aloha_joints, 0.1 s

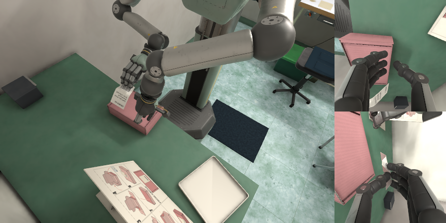R joints 34 33 -95 121 81 -50 10, 530 -77 964, 93 11 -34, 34 3 94, 0, tips 0 -7 144, 23 2 145, 0 7 147, -23 4 145. L joints 95 21 -115 85 -55 6 -16, 596 68 913, 9 -17 -98, 99 14 6, 12, tips 0 16 145, 23 -14 147, 0 -14 147, -23 -14 147. Torso joints 795. Base. Camera 867 364 1577, -46 -30 -84, -63 78 7
[1.657, 0.361, -2.014, 1.476, -0.968, 0.110, -0.288, 0.10, 0.000, 0.016, 0.145, 0.023, -0.014, 0.147, 0.000, -0.014, 0.147, -0.023, -0.014, 0.147, 0.588, 0.578, -1.657, 2.111, 1.415, -0.877, 0.170, 0.00, 0.000, -0.007, 0.144, 0.023, 0.002, 0.145, 0.000, 0.007, 0.147, -0.023, 0.004, 0.145, 0.795, 0.000, 0.000, 0.000]

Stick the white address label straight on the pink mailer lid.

[1.661, 0.356, -2.017, 1.475, -0.969, 0.109, -0.294, 0.10, 0.000, 0.015, 0.145, 0.023, -0.014, 0.147, 0.000, -0.014, 0.147, -0.023, -0.014, 0.146, 0.479, 0.501, -1.578, 2.112, 1.456, -0.819, 0.029, 0.00, 0.000, -0.003, 0.143, 0.023, 0.002, 0.145, 0.000, 0.001, 0.144, -0.023, 0.003, 0.144, 0.794, 0.000, 0.000, 0.000]
